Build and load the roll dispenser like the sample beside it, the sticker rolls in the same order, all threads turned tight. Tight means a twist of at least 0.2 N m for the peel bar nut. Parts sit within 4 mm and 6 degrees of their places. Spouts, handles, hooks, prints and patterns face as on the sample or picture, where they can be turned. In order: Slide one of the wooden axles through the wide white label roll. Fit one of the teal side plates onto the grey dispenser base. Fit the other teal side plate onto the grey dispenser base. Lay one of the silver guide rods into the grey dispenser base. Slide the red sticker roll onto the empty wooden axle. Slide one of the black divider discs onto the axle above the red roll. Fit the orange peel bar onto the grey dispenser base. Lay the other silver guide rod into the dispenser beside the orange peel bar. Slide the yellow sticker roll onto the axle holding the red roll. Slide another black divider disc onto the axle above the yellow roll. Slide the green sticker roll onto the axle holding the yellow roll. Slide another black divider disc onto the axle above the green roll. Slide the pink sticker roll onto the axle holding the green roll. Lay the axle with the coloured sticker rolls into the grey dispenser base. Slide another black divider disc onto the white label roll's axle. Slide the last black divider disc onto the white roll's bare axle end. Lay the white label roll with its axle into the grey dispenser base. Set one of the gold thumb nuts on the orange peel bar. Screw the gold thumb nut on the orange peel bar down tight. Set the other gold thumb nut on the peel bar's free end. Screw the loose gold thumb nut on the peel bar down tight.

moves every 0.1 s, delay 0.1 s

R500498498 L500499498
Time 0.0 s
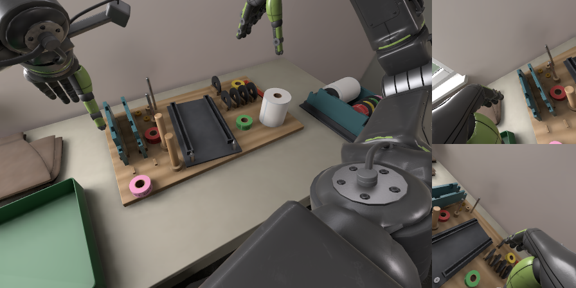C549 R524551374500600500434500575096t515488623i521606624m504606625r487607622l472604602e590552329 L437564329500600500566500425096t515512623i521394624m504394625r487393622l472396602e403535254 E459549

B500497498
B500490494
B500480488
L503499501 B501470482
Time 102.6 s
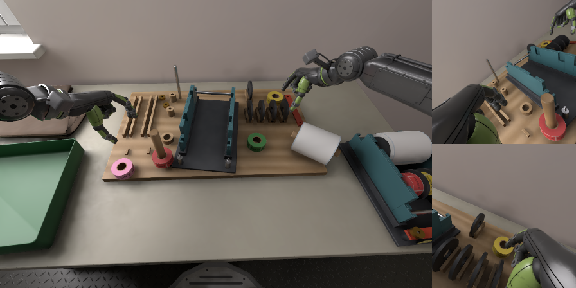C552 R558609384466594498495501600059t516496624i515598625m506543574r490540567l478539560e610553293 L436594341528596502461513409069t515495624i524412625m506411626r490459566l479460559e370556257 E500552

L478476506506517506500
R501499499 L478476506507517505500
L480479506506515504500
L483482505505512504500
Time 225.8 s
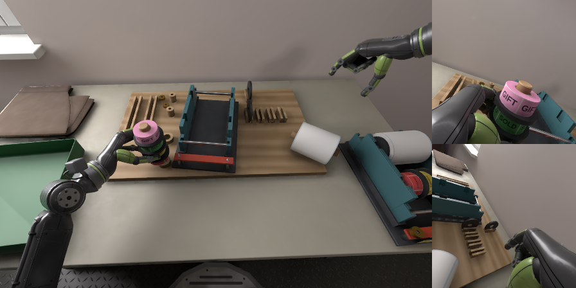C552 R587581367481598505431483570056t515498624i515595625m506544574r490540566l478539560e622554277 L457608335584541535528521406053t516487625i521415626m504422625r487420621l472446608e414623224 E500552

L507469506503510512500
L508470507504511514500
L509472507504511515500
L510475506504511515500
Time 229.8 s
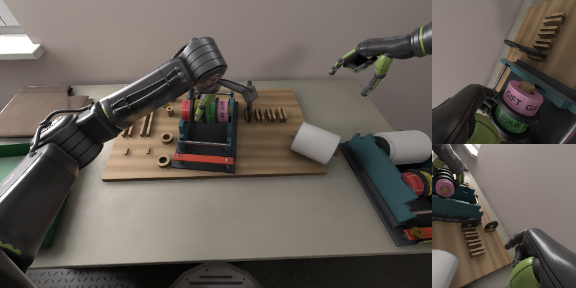C552 R587581367481598505431483570056t515498624i515595625m506544574r490540566l478539560e622553276 L489599358467594501471490405053t516487625i521415626m504422625r487420621l472446608e431575308 E500552

L501504499
L501503499
L500503499
L499504498
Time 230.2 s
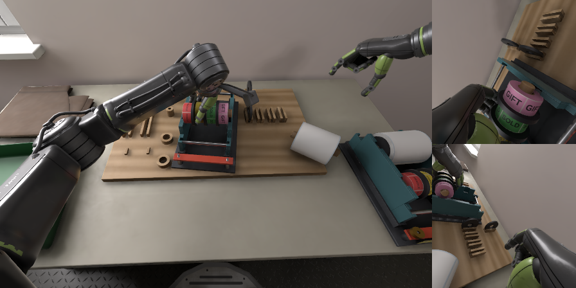C552 R587581367481598505431483570056t515498624i515595625m506544574r490540566l478539560e622553276 L490602358466594501471490405053t516487625i521415626m504422625r487420621l472446608e431577308 E500552

L497502499
L497500499500500500500
L498499499500500503500e502495502
L500500499500500505500e505491504
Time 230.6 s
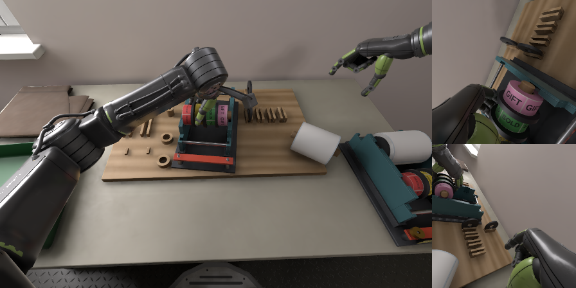C552 R587581367481598505431483570056t515498624i515595625m506544574r490540566l478539560e622554276 L489603358465594500471490405053t516487625i521415626m504422625r487420621l472447608e431577307 E500552

L501500499500500504500e504490504
L501501499e502492503
L500502499
L500502498
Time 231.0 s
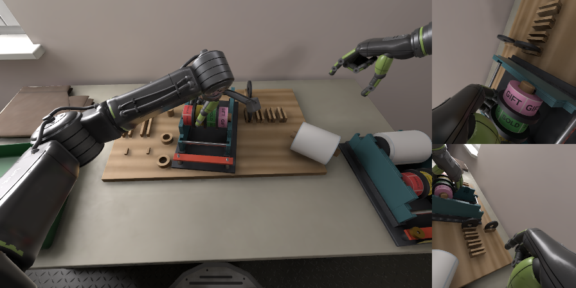C552 R587581367481598505431483570056t515498624i515595625m506544574r490540566l478539560e622553276 L489604358460592500472488405053t516487625i521415626m504422625r487420621l472447608e431574309 E500552

hold
hold
L500498499
hold
L500498499
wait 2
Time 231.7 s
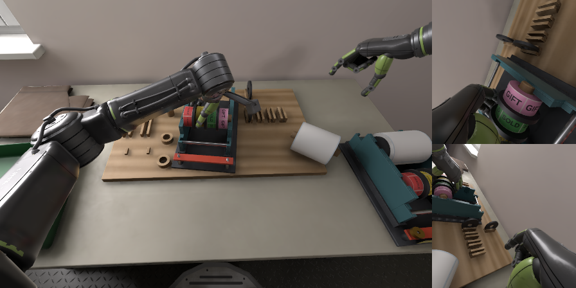C552 R587581367481598505431483570056t515498624i515595625m506544574r490540566l478539560e622554276 L490605358460592500472488405053t516487625i521415626m504422625r487420621l472447608e432574309 E500552

hold
L500499500500501500500
L500502500
L500505499500500500500
L499507499
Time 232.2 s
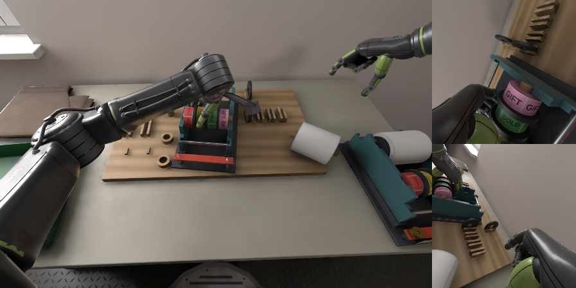C552 R587581367481598505431483570056t515498624i515595625m506544574r490540566l478539560e622554276 L490607359460592500471488405053t517487625i521415626m504422625r487420621l472447608e432575309 E500552

L499507500
L498507499
L499505499
hold
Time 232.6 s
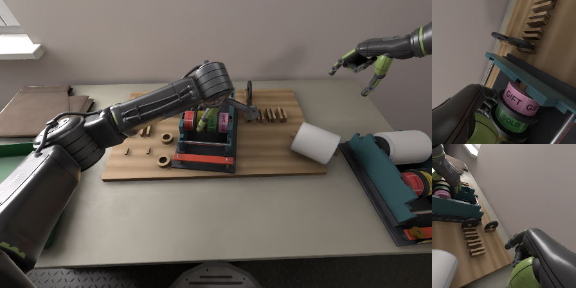C552 R587581367481598505431483570056t515498624i515595625m506544574r490540566l478539560e622554276 L490610358460592500471488405053t517487625i521415626m504422625r487420621l472447608e431577308 E500552

hold
hold
hold
hold
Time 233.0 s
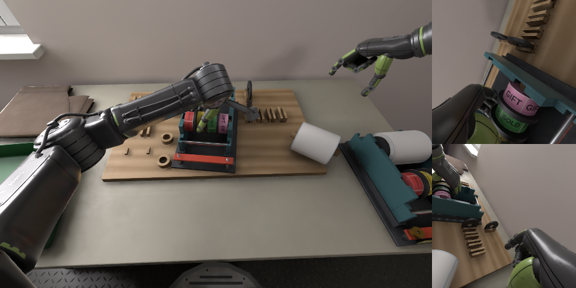C552 R587581367481598505431483570056t515498624i515595625m506544574r490540566l478539560e622554276 L490610358460592500471488405053t517487625i521415626m504422625r487420621l472447608e431577308 E500552

R491502501500503501500t500498500i500502500 L499499499t499480497i500508500m500507499
R481507504498506501500 Lt499493500i500503500m500502500r500501500l501500500
R468513508496510502500 Lt500501500i500499500m500499500r500499500l500499500
R459518511495514503500 L499498499500500500500t500503500i500497500m500497500r500496500l500498500
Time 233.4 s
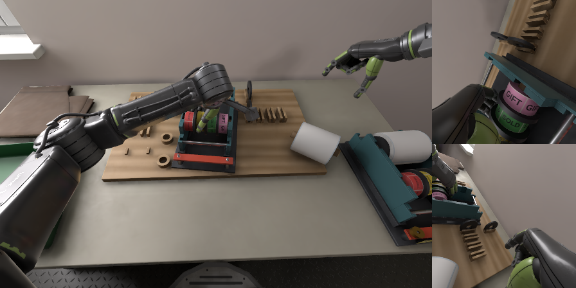C552 R582584368481598504436484575059t515496624i515597625m506544574r490540566l478539560e622554277 L490610359460592500471488405055t516488625i521414626m504422626r487420621l472447608e431577308 E500552

R453521512495516503500 L499491499t500504500i500495500m500495500r500494500l500496500
R453521512495516503500e488500517 L499480499t499517499i500483499m500482500r500485500l500480503
R452521512495516503500e485501519 L497469499i500486499l499465501
R452520512495517503500e481502523 L491464498500502498500t499509499i500493499m500489499l500468499
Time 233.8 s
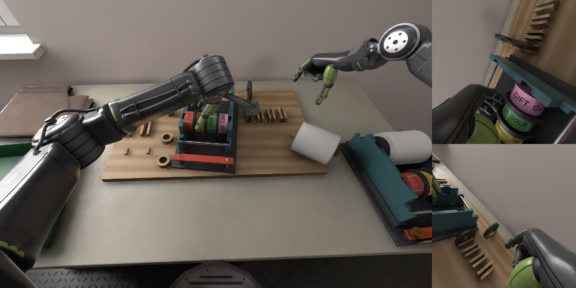C552 R562593374477597501455488589059t515496624i515597625m506544574r490540566l478539560e618556282 L490605358460592500471488405079t516499625i521401626m504410626r487408622l471434610e432575308 E500552

R452521512494517503500 L476468495500505495500t499501500i500503500l501480497
R453521512494517503500 L461477492500507491500i500506500l502492498
R453520512495517504500 L452483490500508489500l501495498
R456520511495516503500 L449487490500509488500t500499500l500496498e441503472
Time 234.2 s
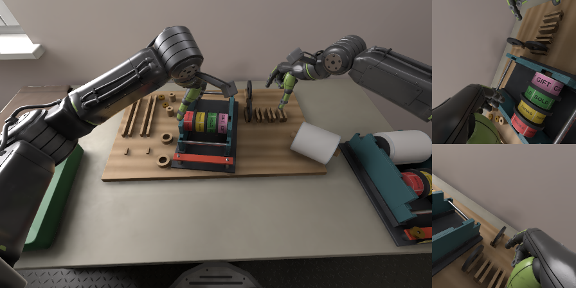C552 R539604380471596499482496598059t515496624i515597625m506544574r490540566l478539560e605558296 L476592356471596504461492408085t515504624i521403625m504403625r487404621l473406607e414572304 E500552

R466515508496512502500 L449488490500510488500
R477509505498508502500 L450488490500510488500
R490504502499505501500 L450489489499510488500
R498501500 L450488490499509489500
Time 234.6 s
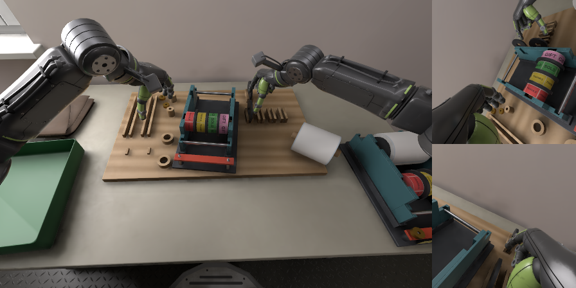C552 R528609382469595498495500600059t515496624i515597625m506544574r490540566l478539560e597560301 L455588352490599507447501415084t515503624i521404625m504403625r487404621l473405607e392573287 E500552

L450489490500509489500
L450489491500510488500
L452489491500509488500
L455489492500508489500
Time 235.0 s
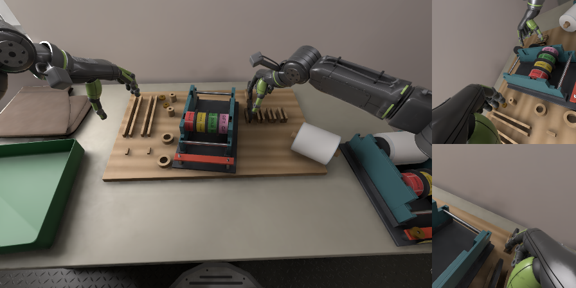C552 R528610383469595499496500600059t515496624i515597625m506544574r490540566l478539560e597560302 L434583348509599508436512424084t515503624i521404625m504403625r487404621l473405607e377571270 E500552

L465492493500507492500
L478495495500505495500
L491497497
L498498498499501499500
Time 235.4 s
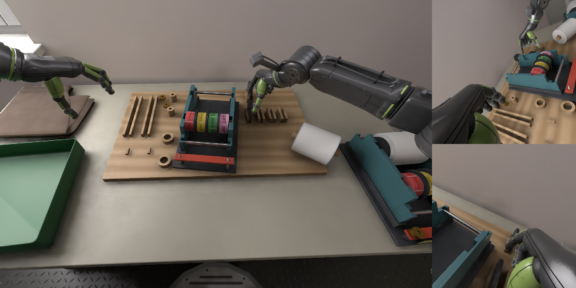C552 R529610383469595499496500600059t515496624i515597625m506544574r490540566l478539560e597560302 L423581346518598507432518429084t515503624i521404625m504403625r487404621l473405607e374569263 E500552

hold
hold
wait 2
L502499499
L503499499
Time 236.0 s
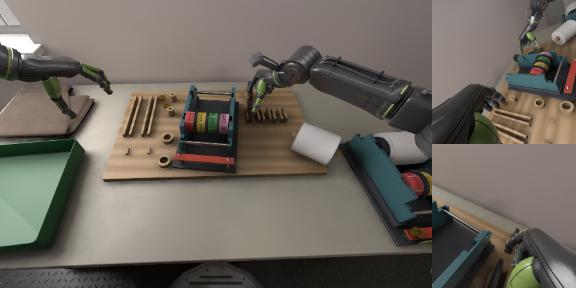C552 R528610383469595499496500600059t515496624i515597625m506544574r490540566l478539560e597560302 L423581346519598506432518429084t515503624i521404625m504403625r487404621l473405607e374569263 E500552

hold
hold
hold
R501507499
R501516499500500501500
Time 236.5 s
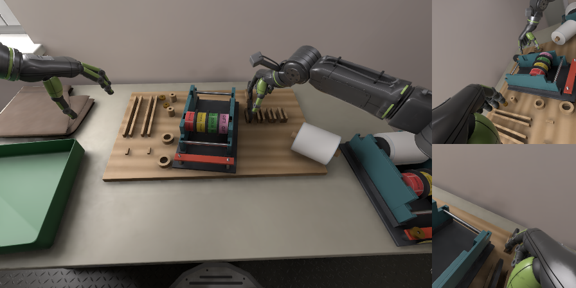C552 R528610383469595499496500600059t515496624i515597625m506544574r490540566l478539560e597561302 L424581346519598506432518429084t515503624i521404625m504403625r487404621l473405607e374569263 E500552

R501521499
R501519499
R501516498
R501511499
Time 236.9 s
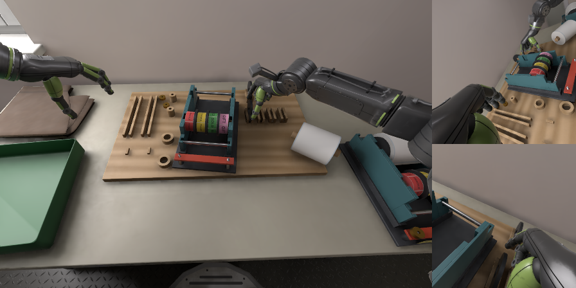C552 R528618383468595498496500600059t515496624i515597625m506544574r490540566l478539560e597564301 L424581346519598506432517429084t515503624i521404625m504403625r487404621l473405607e374569263 E500552

R501506499
hold
R500499499
hold
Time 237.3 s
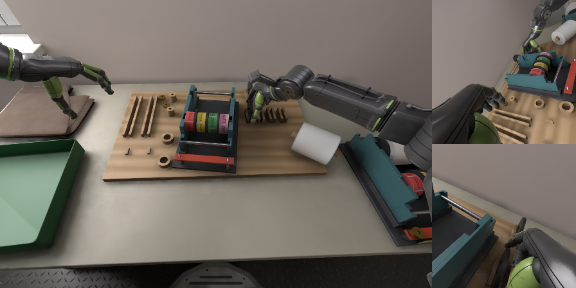C552 R529621383468595498496500600059t515496624i515597625m506544574r490540566l478539560e596566301 L424581346519598506432517429084t515503624i521404625m504403625r487404621l473405607e374569263 E500552

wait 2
Rt500505500i500495500
hold
Rt500505500i500495500
Rt500505500i500495500
Rt500505500i500495500
Rt500505500i500495500
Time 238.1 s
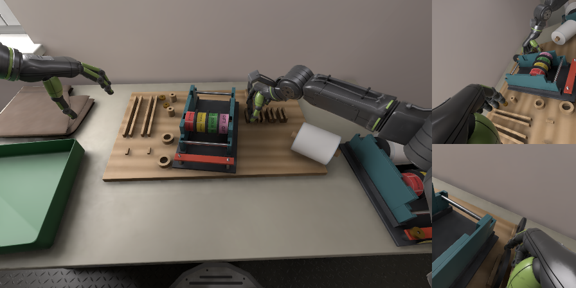C552 R528621383468595498496500600048t515503624i515590625m506544574r490540566l478539560e596566301 L424581346519598506432517429084t515503624i521404625m504403625r487404621l473405607e374569263 E500552

Rt500501500i500499500
Rt500505500i500494500m500500499r500500499l501500499
Rt501511500i501489500m500500497r500500497l501500497
Rt501514500i501486500
Rm500500497r500500497l501500497
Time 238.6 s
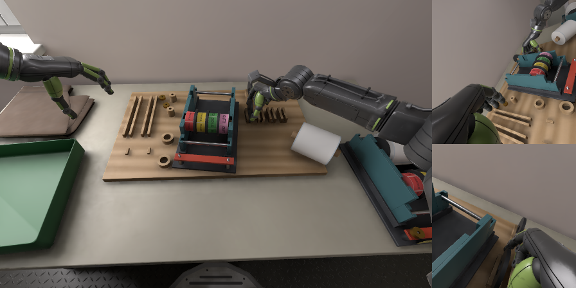C552 R528621383468595498496500600046t515505624i515588625m506544572r490540564l479539558e596566301 L424581346519598506432517429084t515503624i521404625m504403625r487404621l473405607e374569263 E500552

Rt500515500i501486500m500500497r500500497l501500497
Rm500500497
Rm500500497r500500497l500500498
Rm500500497r500500497l500500498
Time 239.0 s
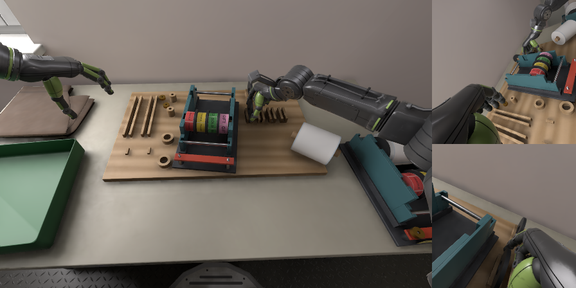C552 R528621383468595498496500600045t515505624i515587625m506544568r490540560l479539554e596566301 L424581346519598506432517429084t515503624i521404625m504403625r487404621l473405607e374569263 E500552

hold
R501494499m500500497r500501498l500501498
R501487499e501490502
R501479499t501515500m500500497e502486502
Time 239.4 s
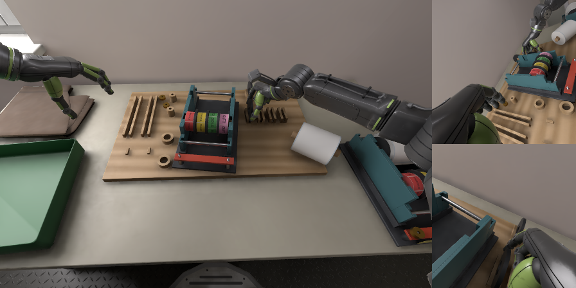C552 R528620382468595498496500600045t515505624i515587625m506544565r490540558l479540552e596566301 L424581346519598506432517429084t515503624i521404625m504403625r487404621l473405607e374569263 E500552

R502473498m500501498r499501499l500501499e503489500
R507467494501501500500e509487496
R514461488502504499500
R521459483503506499500r500502499l500501500
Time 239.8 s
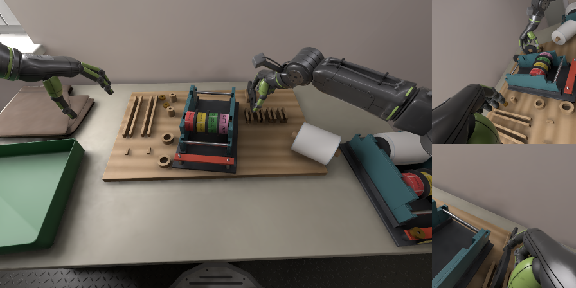C552 R532605380469595501498499600045t515506625i515588625m506545563r490541557l478541551e601558299 L424581346519598506432518429084t515503624i521404625m504403625r487404621l473405607e374569263 E500552

R524457480504506499500
R527461477504507499500
R531467473504508499500
R535477470505510499500 L501499499
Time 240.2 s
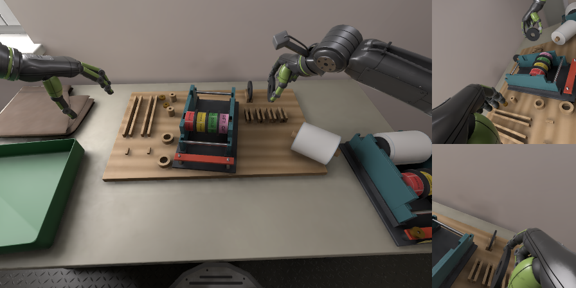C552 R543589371471595511509492599045t515506625i515588625m506545563r490543556l478542551e613552290 L424581346519598506432518429084t515503624i521404625m504403625r487404621l473405607e374569263 E500552

R538488468506511499500e530495465
R540496466506511498500
R541499465506511498500
R541500466506511499500t502515499
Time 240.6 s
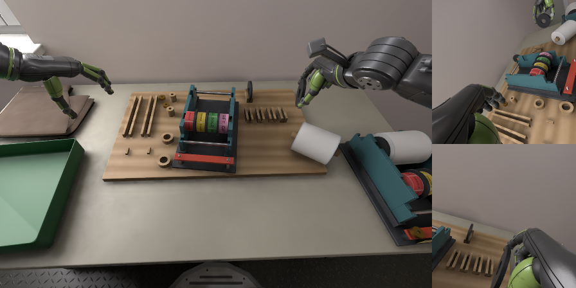C552 R560586358476594525526482595045t515506625i515588625m506545563r490543556l478542551e625551273 L424581346519598506432518429084t515503624i521404625m504403625r487404621l473405607e374569263 E500552

R540500466506511499500
R540500466506511498500
R540502466506511498500
R538509467505511498500
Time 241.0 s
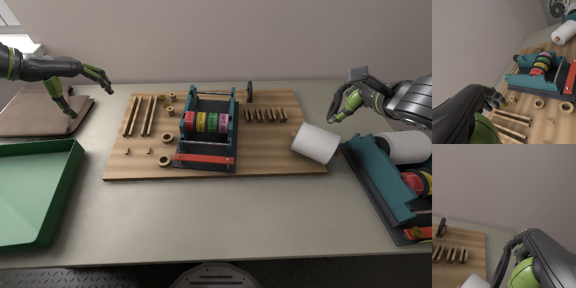C552 R576586346482592536539473588045t516506624i515588625m506545563r490543556l478542551e631552257 L424581346519598506432517429084t515503624i521404625m504403625r487404621l473405607e374569264 E500552

R534519470505510498500
R527531477504507499500
R517542486502504499500
R508549493501502499500
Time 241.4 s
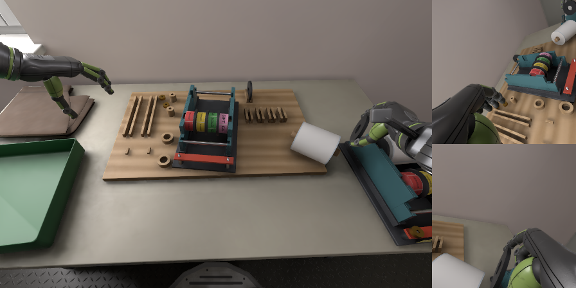C552 R590599335489589544550466580045t516506624i515588625m506545563r490543556l478542551e634551238 L424581346519598506432518429084t515503624i521404625m504403625r487404621l473405607e374569264 E500552

R502550498
R500543500
R499530500
R500517499
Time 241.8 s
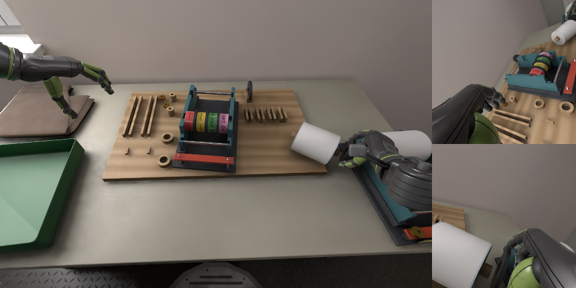C552 R591616334490589544550466580045t516506624i515588625m506545563r490543556l478542551e634554241 L424581346518598506432517429084t515503624i521404625m504403625r487404621l473405607e374569264 E500552

R500506499
hold
hold
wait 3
R499499500
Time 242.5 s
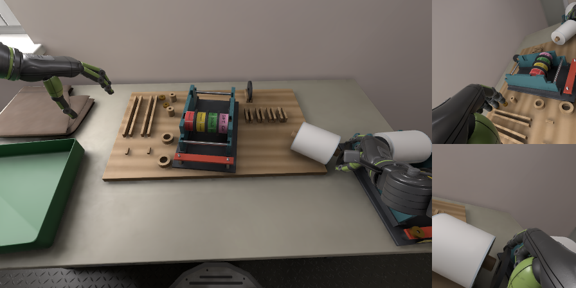C552 R591619334490589544550466580045t516506624i515588625m506545563r490543556l478542551e634555244 L424581346518598506432517429084t515503624i521404625m504403625r487404621l473405607e374569264 E500552

hold
hold
hold
R498499501
R495500503
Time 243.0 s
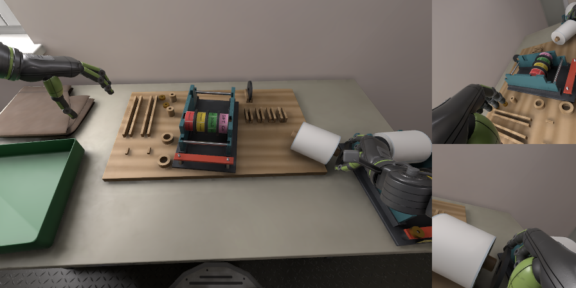C552 R590619335490589544550466580045t516506624i515588625m506545563r490543556l478542551e634555244 L424581346518598506432517429084t515503624i521404625m504403625r487404621l473405607e374569264 E500552

R494500504
R495499503t500514500
R495499503
R495499503
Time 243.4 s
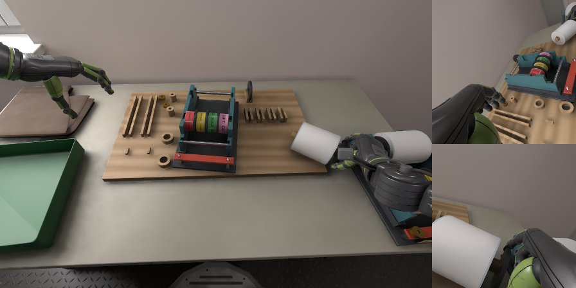C552 R588619336490589544550466580045t515505624i515587625m506545563r490543556l478542551e633557247 L424581346518598506432517429084t515503624i521404625m504403625r487404621l473405607e374569264 E500552

R495499503
R495499502500501500500
hold
hold
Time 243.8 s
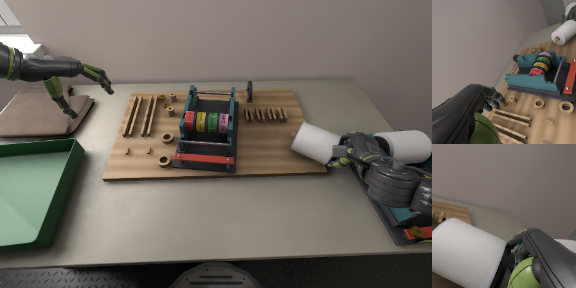C552 R586619337490589544551466579045t515505624i515587625m506545563r490543556l478542551e633558249 L424581346518598506432517429084t515503624i521404625m504403625r487404621l473405607e374569264 E500552

hold
hold
hold
R500500499
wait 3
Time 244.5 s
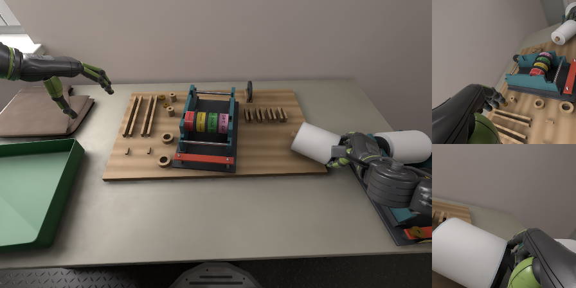C552 R586620337490589544551466579046t515505624i515588625m506545563r490543556l478542551e633558250 L424581346518598506432517429084t515503624i521404625m504403625r487404621l473405607e374569264 E500552

Rt500507500i500493500
Rt500499500i500499500
Rt500498500i500502500
Rt500496500i500504500
Rt500494500i500507500m500499503r500499502l500499501
Rt500495500m500500506r500498504l500500503
Ri500503500m500500506r500499503l500499504
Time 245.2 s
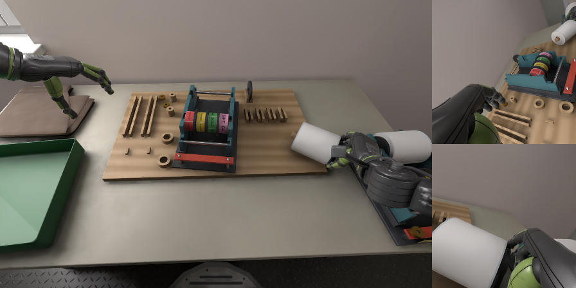C552 R586620337490589544551466579054t515499624i515594625m506544565r490542557l478541552e633558250 L424581346518598506432517429084t515503624i521404625m504403625r487404621l473405607e374569264 E500552

Rm500500506r500499506
Rm500499505l501498505
Rm500499504r500499505l501498503
R502500496r500500502l501499503
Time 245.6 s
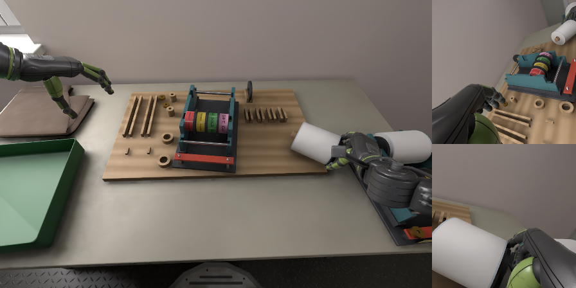C552 R586620337490589544551466579056t515498624i515595625m506544572r490541564l478540557e633558250 L424581346518598506432517429084t515503624i521404625m504403625r487404621l473405607e374569264 E500552

R505500491r500500502
R503502487m500500501l500500501
R495504484l500500501
R491505487
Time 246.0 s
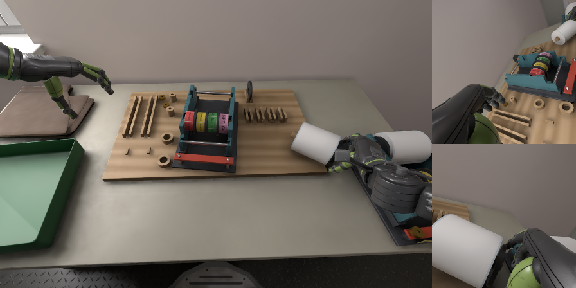C552 R587620334490589544551466579056t515498624i515595625m506543574r490540566l479539559e633557247 L424581346518598506432517429084t515503624i521404625m504403625r487404621l473405607e374569264 E500552

R492503495
R494501500
hold
R500496500
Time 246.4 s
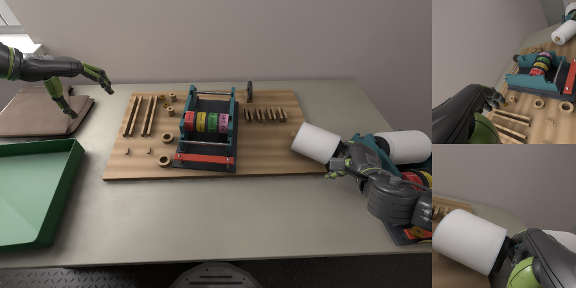C552 R584622331490589545551466579056t515498624i515595625m506543574r490540566l479539560e633558248 L424581346518598506432517429084t515503624i521404625m504403625r487404621l473405607e374569264 E500552

R502490499
R503482498
R504475496
R503475497
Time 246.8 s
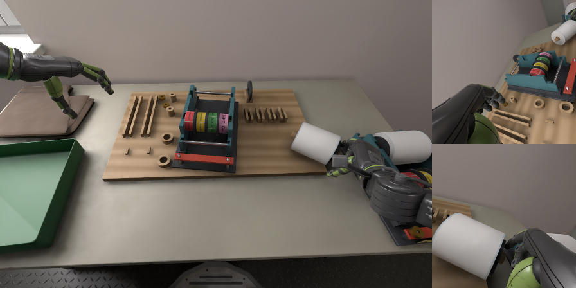C552 R584618331490589544551466579056t515498624i515595625m506543574r490540566l479539560e634557246 L424581346518598506432517429084t515503624i521404625m504403625r487404621l473405607e374569264 E500552

R503480497
R503487498
R501494499
R500498500
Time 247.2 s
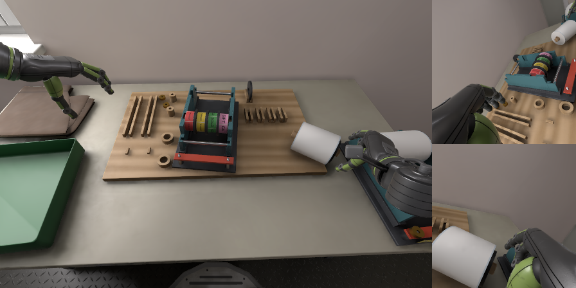C552 R586610330490589544551466579056t515498624i515595625m506543574r490540566l479539560e634553241 L424581346518598506432517429084t515503624i521404625m504403625r487404621l473405607e374569264 E500552

hold
hold
hold
R496496506499498500500t500498500i500502500
R490492515499496500500
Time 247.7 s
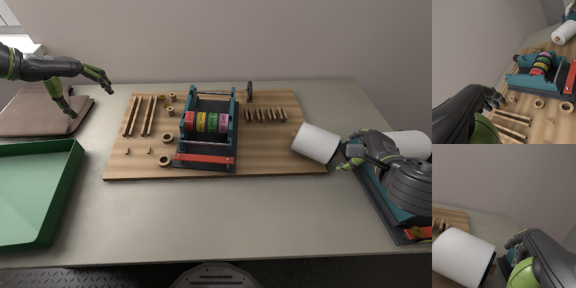C552 R585609330490589544550466580056t515498624i515595625m506543574r490540566l479539560e634554242 L424581346518598506432517429084t515503624i521404625m504403625r487404621l473405607e374569264 E500552

R482487526499494500500t500499500e498504526
R474484533498492500500e495502536
R467484535498489500500
R461489532497487501500
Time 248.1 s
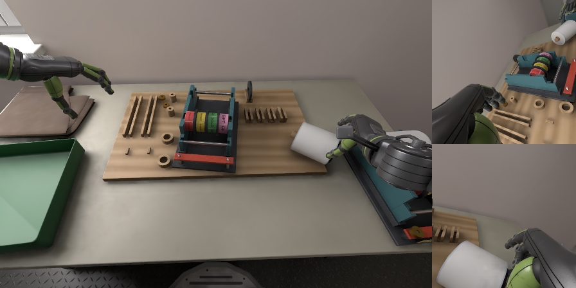C552 R576604342486590541542468585059t515496624i515597625m506543574r490540566l479539560e632555256 L424581346518598506432517429084t515503624i521404625m504403625r487404621l473405607e374569264 E500552

R460493530497487501500
R461496532498487501500
R467498537498489501500
R473499542498491501500
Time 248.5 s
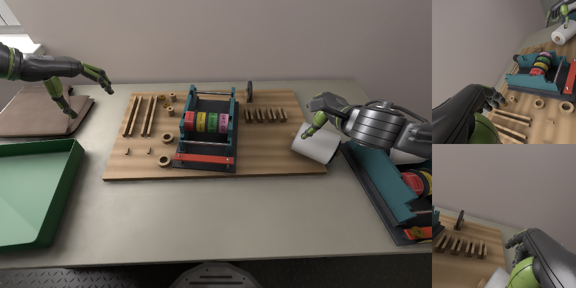C552 R559602356477592533524473593059t515496624i515597625m506543574r490540566l479539560e625556273 L424581346518598506432517429084t515503624i521404625m504403625r487404621l473405607e374569264 E500552

R477499546499492501500e477497537
R480498548500493501500
R481499548500494500500
R481501547499494500500
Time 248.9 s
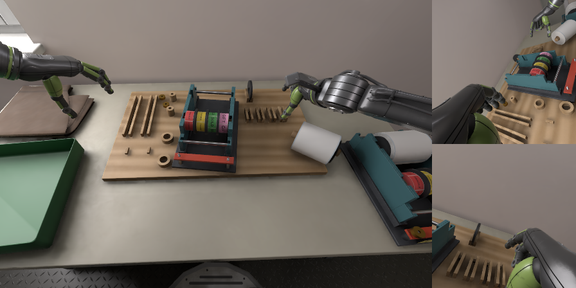C552 R550601373473592528515475596059t515496624i515597625m506543574r490540566l479539560e617555285 L424581346518598506432517429084t515503624i521404625m504403625r487404621l473405607e374569264 E500552

R479503546499494501500
R479506545499493501500e462499531
R478511543499493500500
R478514539499493500500
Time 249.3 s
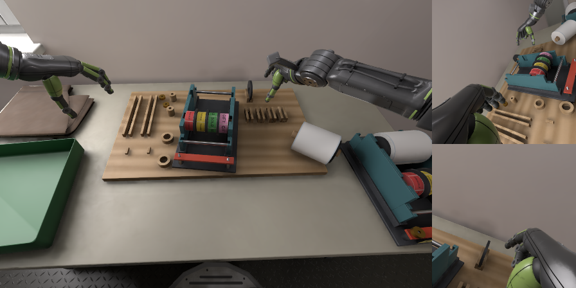C552 R538605396470593522503478598059t515496624i515597625m506543574r490540566l479539560e597556302 L424582346519598506432517429084t515503624i521404625m504403625r487404621l473405607e374569263 E500552

R482515528499494500500
R489509519500496501500
R496505509
R500501502501500500500
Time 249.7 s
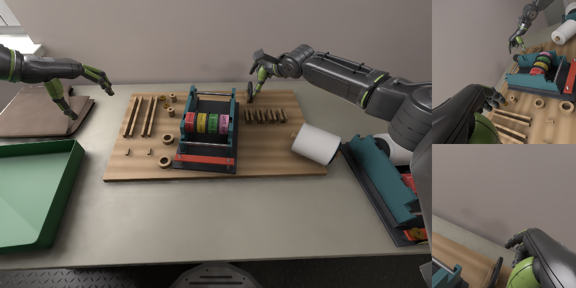C552 R531610407467593518496480598059t515496624i515597625m506543574r490540566l479539560e585559308 L424582346519598506432517429084t515503624i521404625m504403625r487404621l473405607e374569262 E500552

hold
hold
hold
hold
R502508501
